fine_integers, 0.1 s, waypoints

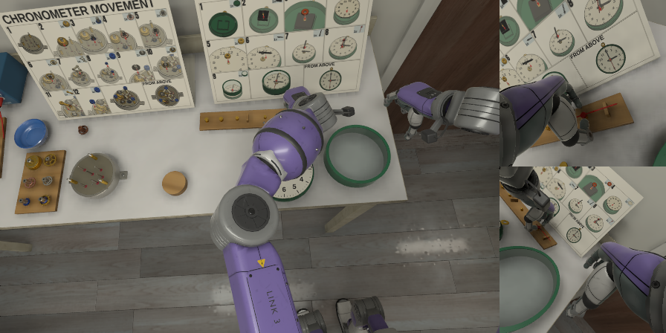R 561 -199 103, 0 0 -100, 99 13 0, 56, tips 15 -2 125, 15 95 125, 6 44 74, -10 40 66. L 680 3 16, 0 0 -100, -100 -2 0, 14, tips 18 -26 107, 18 -67 108, 7 -44 74, -10 -40 66. Base. Camera 300 179 777, 33 0 -94, -24 -97 -8
56131,-19906,10252,-20676,-23614,11,5609,1458,-159,12490,1508,9532,12535,630,4368,7408,-990,4029,6561,68001,296,1582,-22430,21963,-27,1402,1761,-2636,10656,1760,-6687,10764,659,-4387,7442,-986,-4007,6606,0,0,0

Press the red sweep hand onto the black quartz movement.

56126,-19915,10231,-20610,-23562,-114,5571,1462,-158,12493,1513,9615,12534,632,4451,7279,-989,4029,6571,67996,298,1623,-22473,21911,-33,1053,1761,-2986,10656,1760,-6337,10764,661,-4317,7273,-985,-3998,6592,-25,-21,-4
